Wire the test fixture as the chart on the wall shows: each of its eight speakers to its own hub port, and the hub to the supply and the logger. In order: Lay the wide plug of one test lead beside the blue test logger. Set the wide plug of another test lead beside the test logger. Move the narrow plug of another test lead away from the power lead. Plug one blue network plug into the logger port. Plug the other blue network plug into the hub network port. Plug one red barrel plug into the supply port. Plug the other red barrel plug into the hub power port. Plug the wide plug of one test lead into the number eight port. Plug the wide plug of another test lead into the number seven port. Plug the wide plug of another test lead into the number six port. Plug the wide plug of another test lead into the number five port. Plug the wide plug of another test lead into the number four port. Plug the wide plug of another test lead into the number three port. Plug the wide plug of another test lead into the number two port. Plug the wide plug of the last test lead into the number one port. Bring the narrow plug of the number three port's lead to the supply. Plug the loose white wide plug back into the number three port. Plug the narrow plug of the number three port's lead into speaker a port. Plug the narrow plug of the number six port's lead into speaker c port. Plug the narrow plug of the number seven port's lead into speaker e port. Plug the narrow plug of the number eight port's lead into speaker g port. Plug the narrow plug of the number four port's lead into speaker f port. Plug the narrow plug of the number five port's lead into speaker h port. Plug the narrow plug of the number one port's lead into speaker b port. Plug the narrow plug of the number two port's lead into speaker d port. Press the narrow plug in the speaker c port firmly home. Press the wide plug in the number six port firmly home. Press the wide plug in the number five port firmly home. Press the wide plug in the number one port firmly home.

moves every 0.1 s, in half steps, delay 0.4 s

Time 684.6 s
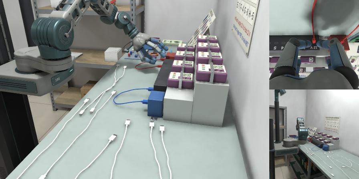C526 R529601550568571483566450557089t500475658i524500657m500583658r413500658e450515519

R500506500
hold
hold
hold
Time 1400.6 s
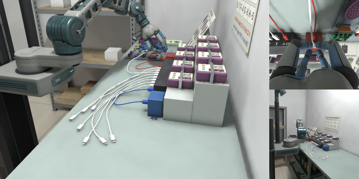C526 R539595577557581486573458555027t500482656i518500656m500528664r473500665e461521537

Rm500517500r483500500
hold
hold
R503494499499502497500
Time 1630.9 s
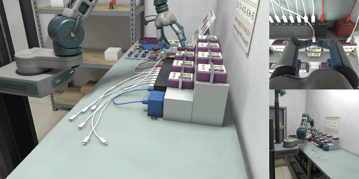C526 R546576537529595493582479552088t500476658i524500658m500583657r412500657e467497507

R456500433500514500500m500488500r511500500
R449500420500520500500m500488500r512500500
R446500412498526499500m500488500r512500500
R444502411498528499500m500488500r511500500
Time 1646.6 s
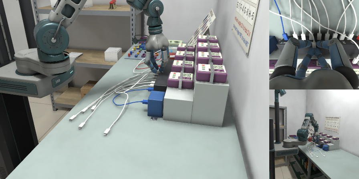C526 R529595503514599497585490552017t500474657i526500657m500510657r491500657e462496480

Ri503500500
hold
Ri503500500
R497504501499500497500
R497506501497500492500
R495506502497500485500
R495508502494500477500
R492508503492500471500
R492508503493500470500e466494505
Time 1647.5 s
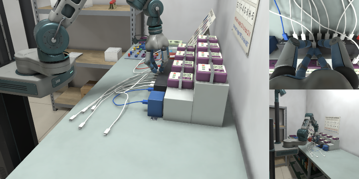C526 R529595503516599496585489552017t500474657i530500658m500510657r491500657e461496480

R492508503493500470500e468500506
R492508503491500469500
R494508504490500470500
R494506504493500474500
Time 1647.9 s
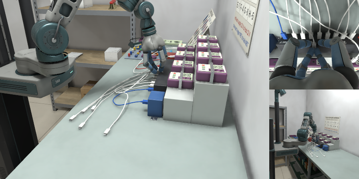C526 R529596503530595493582478553017t500474657i531500658m500510657r491500657e456494481

R496504503497500480500
R497502501497500487500
hold
R500502500499500497500
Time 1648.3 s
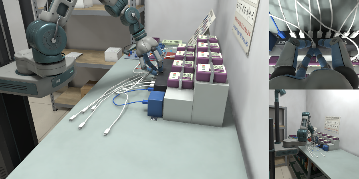C526 R528596503553584487574462555017t500474657i531500658m500510657r491500657e449494485

hold
R500500500
hold
hold
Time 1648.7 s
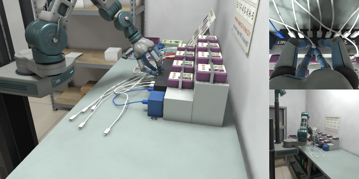C526 R528597504559579486571457555017t500474657i531500658m500510657r491500657e449494486

R499502497
hold
hold
hold
Rt500505500i495500500m500501501r504500501
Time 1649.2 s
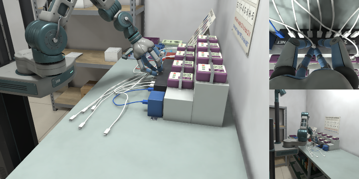C526 R528597504560579486571456555017t500474657i531500658m500510657r491500657e449494486

hold
Rt500503500i495500500r504500500
Rt500499500i495500500m500499499
Ri495500500
Ri495500500
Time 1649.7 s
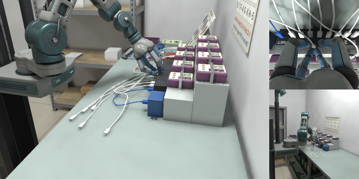C526 R528597503560579486571456555016t500475658i530500658m500510657r490500658e449494486

R500502500i495500500
R497502501i495500500
R495500502i495500500
R487496504t500502499i499500499m500497498r504500498
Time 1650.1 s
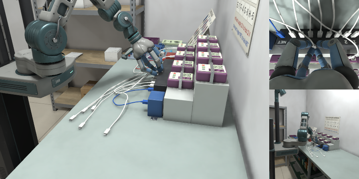C526 R527596503560579486571456555019t500476658i523500658m500513659r491500659e448494486

R481494506t500512495i485500492m500483491r519500489
R478492507t500520490i473500483m500470480r531500478
R479494505
R485498503
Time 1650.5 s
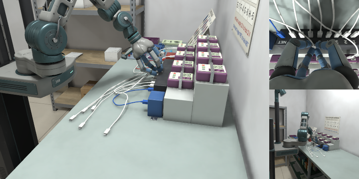C526 R527596503560579486571456555019t500475658i518500658m500513658r491500659e447494486

R490498502
R495498502
hold
hold
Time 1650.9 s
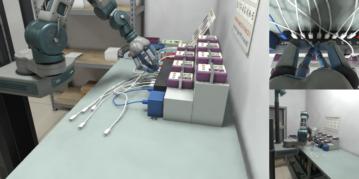C526 R522595505560579486571456555012t500480656i513500655m500511657r495500657e445492486

hold
Rt500514493m500507500r493500501
hold
Rm500516505r491500502
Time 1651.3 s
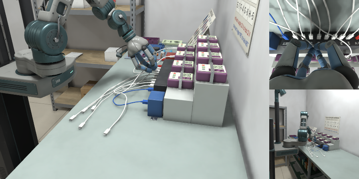C526 R521595505560579486571456555012t500480656i513500655m500511657r495500657e444492486

Rt500515493i481500488m500516505r484500506
Ri484500490m500516505r484500506
Ri490499493m500516504r484500505
Ri492499495m500517503r483500504
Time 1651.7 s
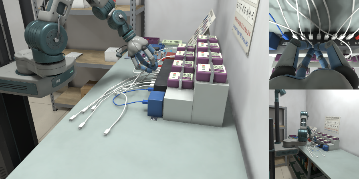C526 R521595505560579486571456555021t500479656i509500653m500519658r488500658e444492486

Ri493499495m500517502r483500503
Rt500512494i493499496m500517501r483500502
Rt500513493i494499496m500517500r483500501
Ri494498496m500517499r483500500
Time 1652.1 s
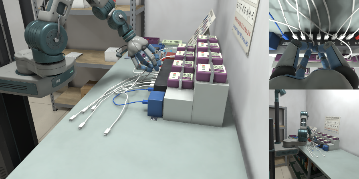C526 R521595505560579486571456555037t500483655i504500651m500540664r469500665e444492486

hold
hold
R504494497498502499500
R508486497498504495500
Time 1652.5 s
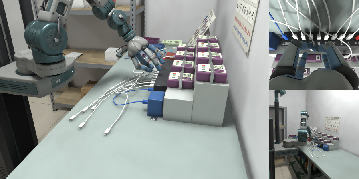C526 R521595505560579486571456555058t500483655i504500651m500560665r448500667e444492486

R515478497497506492500
R518472496498506490500
R516474495497506492500
R511480497499504493500
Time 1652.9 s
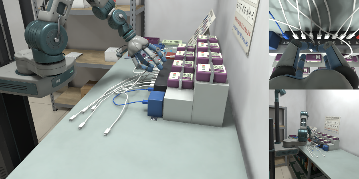C526 R522593504561578484571456555063t500484655i505500651m500566664r442500667e444492486

hold
R501498498
R501500498498500499500
hold
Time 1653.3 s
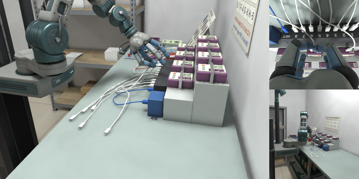C526 R525588504565574481570452553063t500484654i505500651m500566664r442500667e444492486

hold
Rm500506497r494500498
Rm500483501r514500500
Rm500483501r517500500
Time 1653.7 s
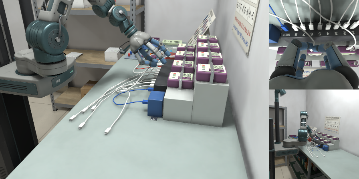C526 R526588503565573480570452553063t500484654i505500651m500566664r442500667e444492487

Rm500483501r517500500
Rm500483499r510500499
Rm500483498
Rm500484498r504500499
